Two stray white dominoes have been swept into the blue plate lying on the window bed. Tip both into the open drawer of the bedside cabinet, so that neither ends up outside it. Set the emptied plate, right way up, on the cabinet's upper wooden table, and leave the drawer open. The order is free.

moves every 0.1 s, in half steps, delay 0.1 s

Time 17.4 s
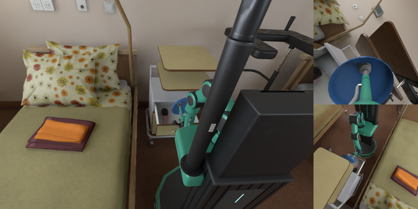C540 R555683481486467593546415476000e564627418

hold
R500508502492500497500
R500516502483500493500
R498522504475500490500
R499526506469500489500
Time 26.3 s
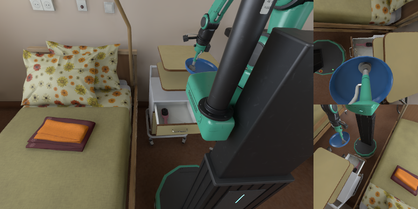C540 R559605460493597523489476596000e576476398

Re500496498
hold
hold
R499498506
R498500524500496496500
R498502548499492494500
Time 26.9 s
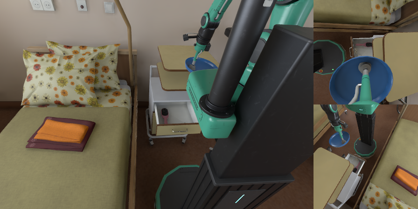C540 R559604461493597523489476596000e576475399

R497504581497488494500
R497504603497484494500
R498504613497482492500
R498504613499482492500
R498506611499482492500
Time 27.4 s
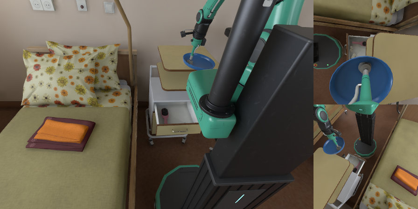C540 R559605482495598519476480595000e574484413

R500506612501480492500
R500510612501480492500
R500516610501480492500
R499528599501482494500
R499538582504484496500
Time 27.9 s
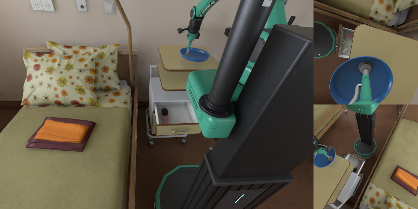C540 R559608511498599516458485590000e573504431

R499544556504488498500
R499544534504492498500
R500538518504496498500
R499532510504496500500
R499522506
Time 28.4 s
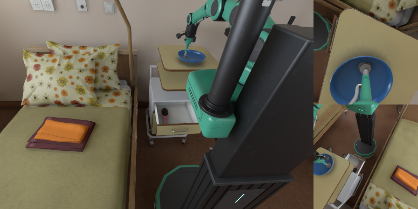C540 R560619524499599516449486585000e573525439

R498518502
R498510502
hold
R498506502
hold
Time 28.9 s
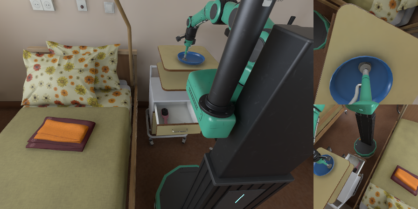C540 R560622524499599517448485584000e573527440

R498506502500500500530
hold
hold
hold
hold
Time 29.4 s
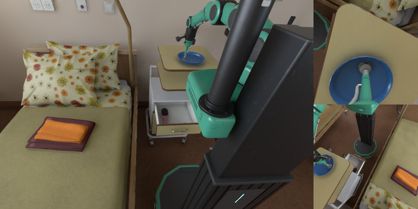C540 R559623524499599516448485584040e573528440

hold
hold
R504496496
R504486496
R503468492506500501500
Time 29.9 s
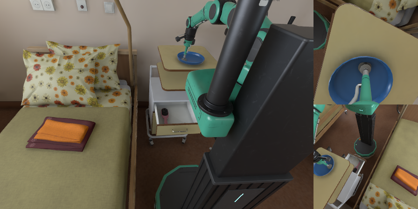C540 R559623525499599517448485584040e573527440

R503450490514500503500
R503440488522500504500
R503444486529500505500
R505446484533500507500
R506450481533500507500
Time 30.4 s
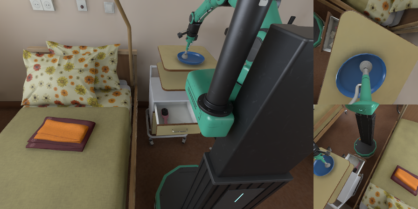C540 R559612522496595531449471581040e574507432

R506450477533500505500
R506452473533500505500
R507452465533500507500
R509456463533500507500
R509462467527500506500
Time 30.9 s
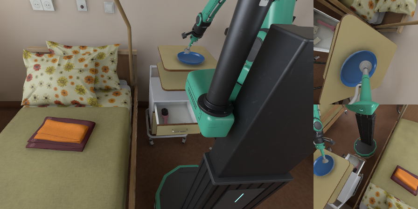C540 R560599515491581558451445568040e577489418

R508472473520500504500
R507484485
hold
hold
hold
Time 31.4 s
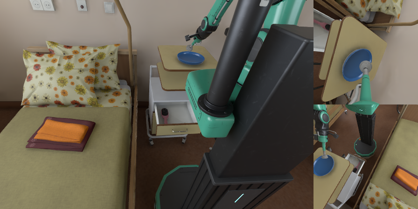C540 R562593510488571570453434559040e578484411

hold
R502498498
hold
hold
hold
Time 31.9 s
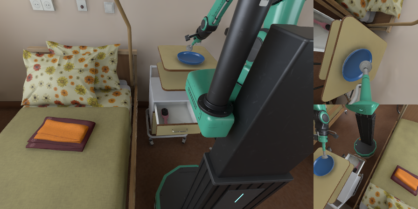C540 R562593510488571570453434559040e578484411

hold
hold
hold
hold
hold
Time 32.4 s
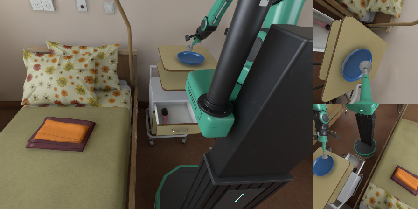C540 R562593510488571570453435559040e578484411

done
